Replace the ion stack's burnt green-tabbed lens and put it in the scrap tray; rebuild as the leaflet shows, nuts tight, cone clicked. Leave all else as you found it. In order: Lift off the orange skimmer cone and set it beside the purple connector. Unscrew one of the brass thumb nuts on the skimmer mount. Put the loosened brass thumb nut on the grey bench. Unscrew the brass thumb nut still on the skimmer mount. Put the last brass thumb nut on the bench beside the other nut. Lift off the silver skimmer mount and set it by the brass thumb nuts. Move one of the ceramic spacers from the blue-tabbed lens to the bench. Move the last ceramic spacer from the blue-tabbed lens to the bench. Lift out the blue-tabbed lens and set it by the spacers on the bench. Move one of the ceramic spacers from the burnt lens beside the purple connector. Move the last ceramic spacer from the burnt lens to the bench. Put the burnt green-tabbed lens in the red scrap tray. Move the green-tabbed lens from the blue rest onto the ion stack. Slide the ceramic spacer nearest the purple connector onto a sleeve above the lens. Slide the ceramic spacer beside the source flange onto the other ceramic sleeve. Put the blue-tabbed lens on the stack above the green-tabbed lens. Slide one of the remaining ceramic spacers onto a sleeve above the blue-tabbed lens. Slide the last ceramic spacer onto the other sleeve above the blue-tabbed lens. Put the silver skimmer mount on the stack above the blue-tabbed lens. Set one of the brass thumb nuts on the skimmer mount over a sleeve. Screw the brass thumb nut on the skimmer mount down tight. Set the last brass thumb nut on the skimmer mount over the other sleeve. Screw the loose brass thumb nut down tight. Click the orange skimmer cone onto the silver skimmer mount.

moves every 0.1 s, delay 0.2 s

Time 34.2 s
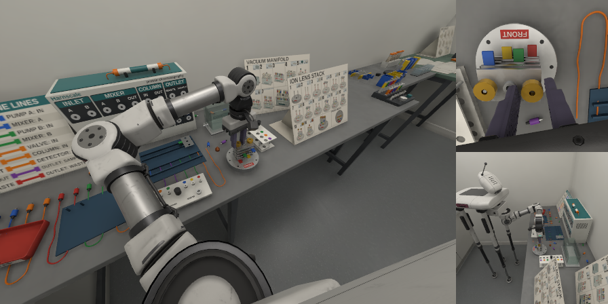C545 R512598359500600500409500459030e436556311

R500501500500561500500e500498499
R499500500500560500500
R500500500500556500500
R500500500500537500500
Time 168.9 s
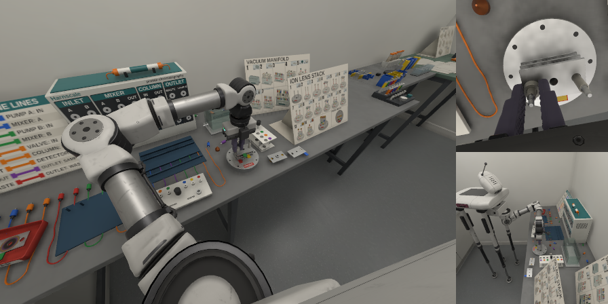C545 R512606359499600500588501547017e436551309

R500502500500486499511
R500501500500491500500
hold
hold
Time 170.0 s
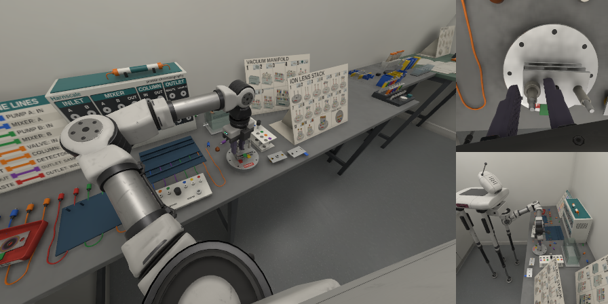C545 R512607359500600500578500562028e436551309

R500482500
R500476501
R500473503
R502475514
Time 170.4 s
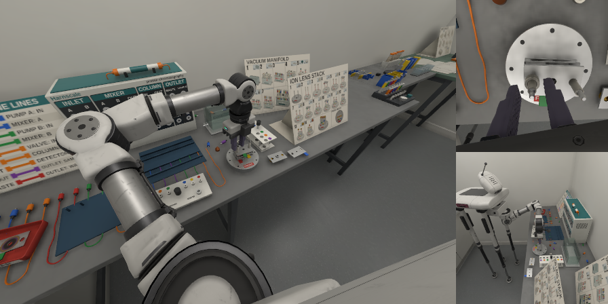C545 R512598359500600500578500562028e436547308

R504480528
R506489543
R507498551
R507510552
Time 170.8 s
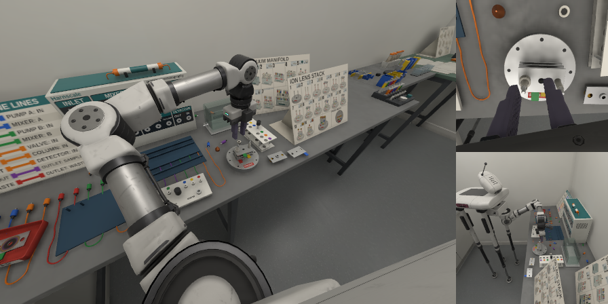C545 R513591369500600500578500562028e443545312

R506522548
R504537535
R502547521
R501548509
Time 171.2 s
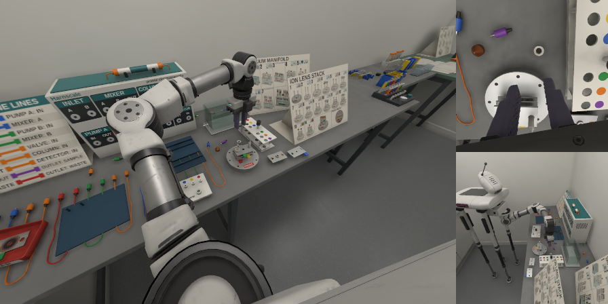C545 R516601388499600500578501562028e453550322

R501540503
R501528501
R500517500
R499508500
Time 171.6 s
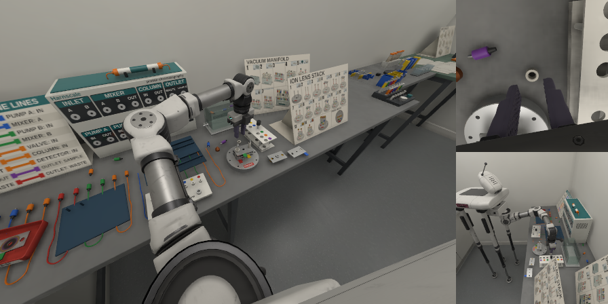C545 R516616390499600500578500562028e453558324

hold
R500500500
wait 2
R500511500
R501520500e498515502
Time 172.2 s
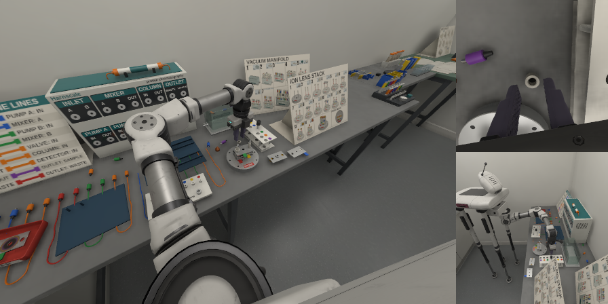C545 R516617390499600501578500562028e452559324

R501521500e499513502
R501512500e500506501
Re500501500
R500501500
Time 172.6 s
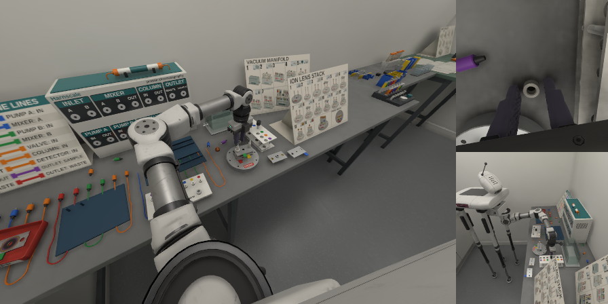C545 R516624390499600500578500562028e452562325

R499500500500500500472
hold
hold
hold
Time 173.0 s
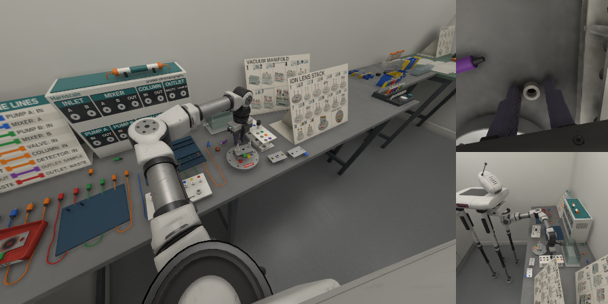C545 R516624390499600501578500562018e452563325

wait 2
R500494500
R500486500
R500472500
R500460500500499500500
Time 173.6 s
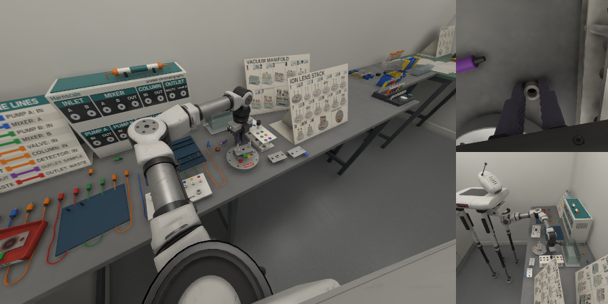C545 R516621390499600501578500562017e452561325

R501451498
R502448495500499500500
R505452486500498500500
R508459475
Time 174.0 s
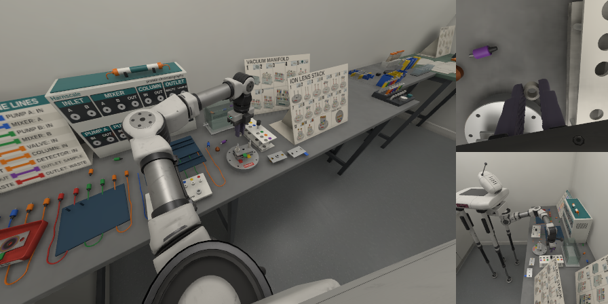C545 R516603389500600501578500563017e453552323

R512476463
R514491457499499500500
R513502459
R511504466499499500500
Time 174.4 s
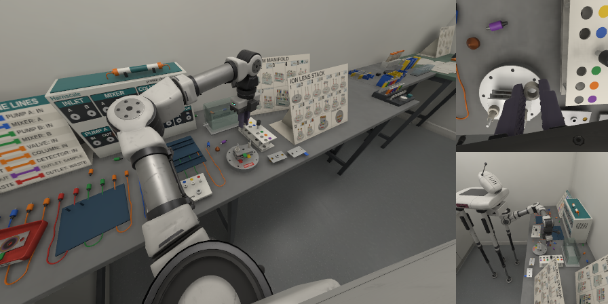C545 R521592376500600501576500565017e450545318

R508503476e493501496
R505502485
R502501493
hold
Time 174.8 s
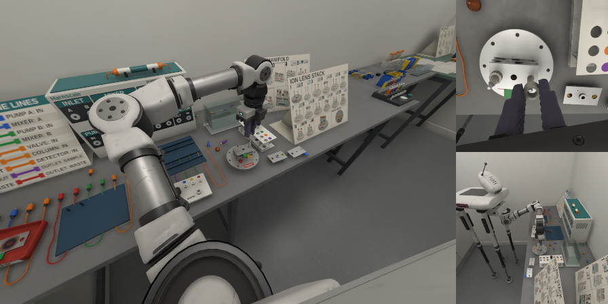C545 R524594365500600501576500565017e447545316

R500500500
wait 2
R500508500
R500516500
R500518499
